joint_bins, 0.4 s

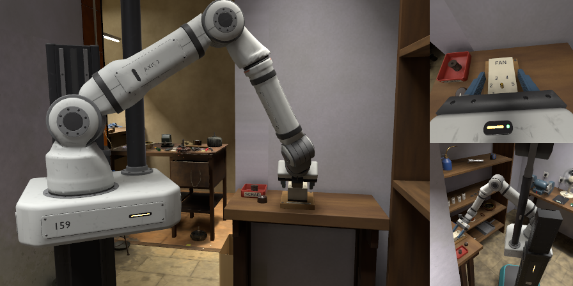R joints -79 51 102 92 47 35, 14 632 58, -65 47 -60, 58 81 0, 72. Torso joints 513. Base. Camera 916 -9 323, -92 37 -12, 37 93 -1

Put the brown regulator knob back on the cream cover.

131 99 160 123 124 128 168 128 128 128 128
